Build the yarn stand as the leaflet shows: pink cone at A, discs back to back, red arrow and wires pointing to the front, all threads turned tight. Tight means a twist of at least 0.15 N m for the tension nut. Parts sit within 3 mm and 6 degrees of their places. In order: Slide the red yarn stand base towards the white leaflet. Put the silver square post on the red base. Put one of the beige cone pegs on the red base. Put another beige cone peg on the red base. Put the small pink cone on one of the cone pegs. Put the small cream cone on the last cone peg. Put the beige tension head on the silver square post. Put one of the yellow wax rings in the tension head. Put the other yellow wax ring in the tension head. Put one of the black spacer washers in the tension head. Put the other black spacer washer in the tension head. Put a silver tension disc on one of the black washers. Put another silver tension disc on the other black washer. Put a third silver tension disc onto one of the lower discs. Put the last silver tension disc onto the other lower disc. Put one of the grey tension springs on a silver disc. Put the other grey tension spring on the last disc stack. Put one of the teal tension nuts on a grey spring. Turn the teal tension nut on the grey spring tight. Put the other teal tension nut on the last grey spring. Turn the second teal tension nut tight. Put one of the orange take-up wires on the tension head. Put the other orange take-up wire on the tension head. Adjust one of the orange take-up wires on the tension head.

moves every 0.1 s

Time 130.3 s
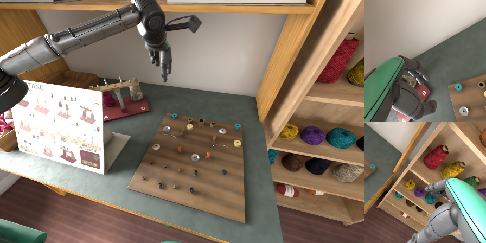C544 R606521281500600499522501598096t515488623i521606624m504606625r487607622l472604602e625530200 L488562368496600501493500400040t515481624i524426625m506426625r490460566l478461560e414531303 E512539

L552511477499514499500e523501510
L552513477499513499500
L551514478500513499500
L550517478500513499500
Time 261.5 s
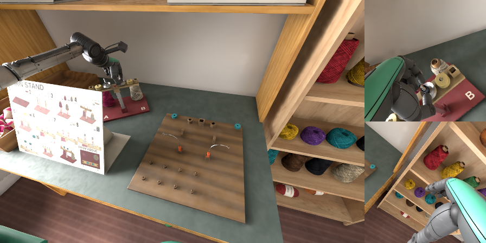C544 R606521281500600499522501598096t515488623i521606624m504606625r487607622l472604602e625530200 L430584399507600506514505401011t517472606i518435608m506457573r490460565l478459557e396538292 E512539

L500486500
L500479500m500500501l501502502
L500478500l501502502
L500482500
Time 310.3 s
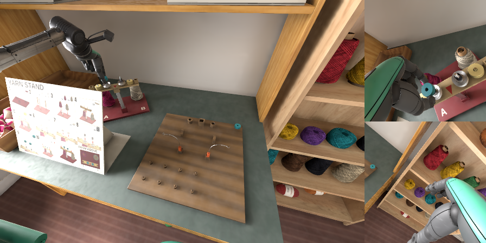C544 R606521281500600499522501598096t515488623i521606624m504606625r487607622l472604602e625530200 L415575393501600501532500405013t515472625i515432625m507455570r490458563l478459556e393534289 E512539

Lt501484496i501515497
Lt498486497i502514497
Lt497486496i503514496
Lt497486496i504514496
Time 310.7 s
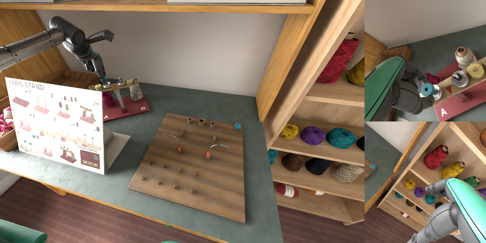C544 R606521281500600499522501598096t515488623i521606624m504606625r487607622l472604602e625530200 L415575393501600501532500405011t514470625i516433625m507455570r490458563l478459556e393534289 E512539

Lt497485496i504515496
Lt497484497i504515496
Lt498483497i504516496
Lt500483497i503516496
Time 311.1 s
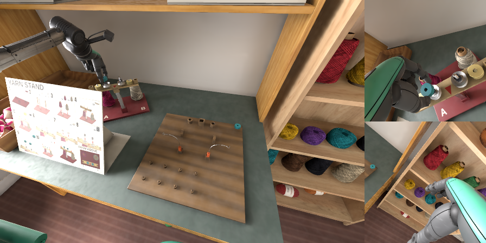C544 R606521281500600499522501598096t515488623i521606624m504606625r487607622l472604602e625530200 L415575393501600501532500405007t505467624i524435625m507455570r490458563l478459556e393534289 E512539

Lt502483498i501516496
hold
Lt497500500i503501500
Lt496503500i504498500
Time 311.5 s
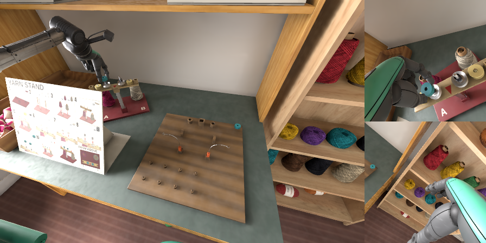C544 R606521281500600499522501598096t515488623i521606624m504606625r487607622l472604602e625530200 L415575393501600501532500405002t500464624i530438625m507455570r490458563l478459556e393534289 E512539

Lt498505500i503497500
Lt503507500i498494500
Lt510508500i490492500
Lt515508500i485493500
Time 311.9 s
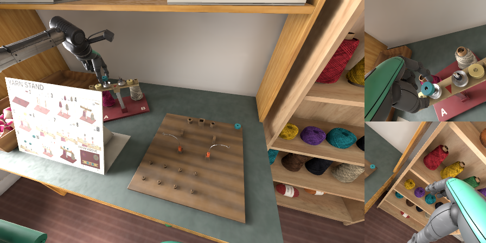C544 R606521281500600499522501598096t515488623i521606624m504606625r487607622l472604602e625530200 L415575393501600501532500405013t505471625i525431626m507455570r490458563l478459556e393534289 E512539

Lt513504500i487497500
Lt508497499i493504499
Lt504489498i499512498
Lt502484497i501516497
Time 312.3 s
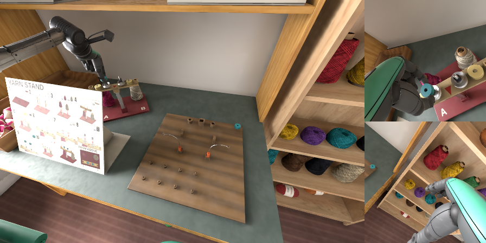C544 R606521281500600499522501598096t515488623i521606624m504606625r487607622l472604602e625530200 L415575393501600501532500405012t515471624i516432625m507455570r490458563l478459556e393534289 E512539

Lt498486497i502514497
hold
Lt497487497i503514496
Lt498486497i504514496
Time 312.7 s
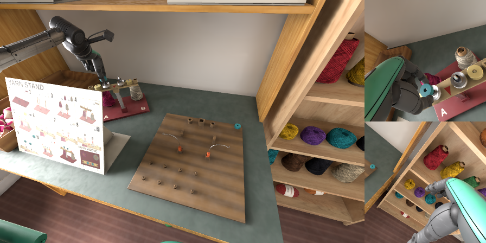C544 R606521281500600499522501598096t515488623i521606624m504606625r487607622l472604602e625530200 L415575393501600501532500405010t512469624i517434625m507455570r490458563l478459556e393534289 E512539

Lt498485497i505515496
Lt498484497i504515496
Lt499484497i503515496
Lt501484498i501515496
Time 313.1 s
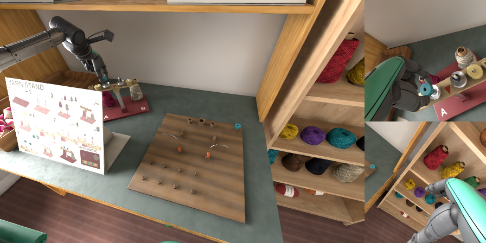C544 R606521281500600499522501598096t515488623i521606624m504606625r487607622l472604602e625530200 L415575393501600501532500405005t504466624i526437625m507455570r490458563l478459556e393534289 E512539

L500500500t503484498i500515496
Lt497499500i503502500
Lt496502500i504498500
Lt496504500
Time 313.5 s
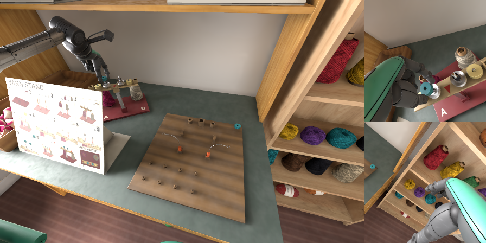C544 R606521281500600499522501598096t515488623i521606624m504606625r487607622l472604602e625530200 L415575393501600501532500405003t499465624i531438625m507455570r490458563l478459556e393534289 E512539

Lt500506500i500495500
Lt507508500i493493500
Lt514508500i487492500
Lt515506500i486494500
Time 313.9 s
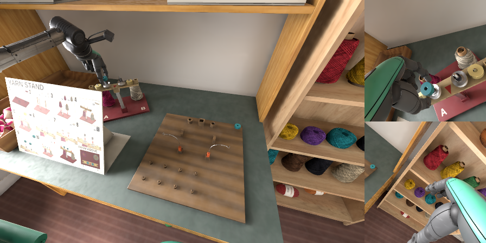C544 R606521281500600499522501598096t515488623i521606624m504606625r487607622l472604602e625530200 L415575393501600501532500405015t508473625i522430625m507455570r490458563l478459556e393534289 E512539

Lt510500499i490500499
Lt505492498i496509498
Lt502486497i500515497
Lt498486497i502515497
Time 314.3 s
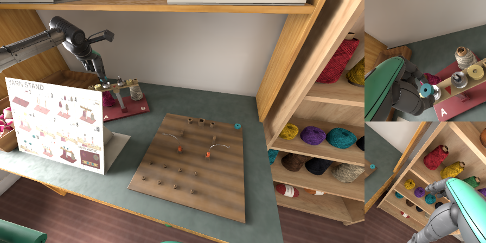C544 R606521281500600499522501598096t515488623i521606624m504606625r487607622l472604602e625530200 L415576393501600501532500405011t515470624i515433625m507455570r490458563l478459556e393534289 E512539

hold
Lt497487497i503514497
Lt498486497i504514497
Lt498485497i505514496
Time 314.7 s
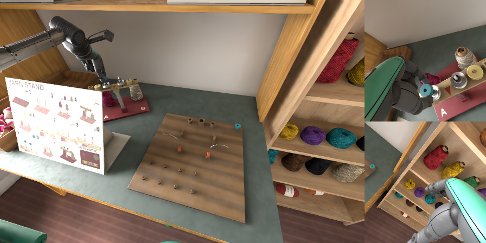C544 R606521281500600499522501598096t515488623i521606624m504606625r487607622l472604602e625530200 L415575393501600501532500405010t511470624i517434625m507455570r490458563l478459556e393534289 E512539

Lt498484497i504514496
Lt499483497i503515496
Li502515496
Lt502484498i501515496
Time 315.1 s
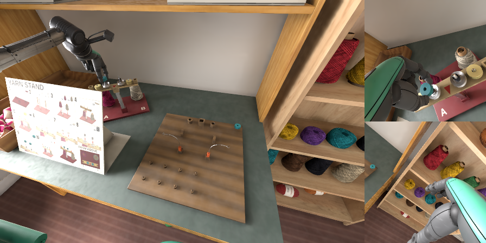C544 R606521281500600499522501598096t515488623i521606624m504606625r487607622l472604602e625530200 L415575393501600501532500405003t503465624i526438625m507455570r490458563l478459556e393534289 E512539

Lt497498500i504503500
Lt496501500i503500500
Lt496503500i504497500
Lt498504500i502496500
